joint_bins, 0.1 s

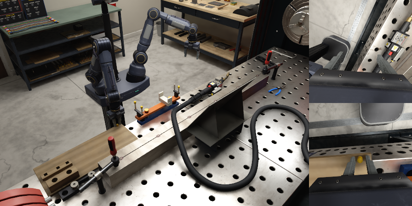R joints -22 41 -39 120 10 25 -19, 348 -253 884, 0 0 -100, -1 100 0, 28. L joints 58 6 16 90 -19 72 -107, 276 527 1101, 1 0 -100, 94 35 1, 92. Torso joints 557. Base. Camera 1511 -862 1988, -63 51 -59, 64 77 -2

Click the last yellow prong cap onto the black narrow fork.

129 129 129 128 128 127 128 64 128 128 128 128 128 128 128 214 128 128 128 128
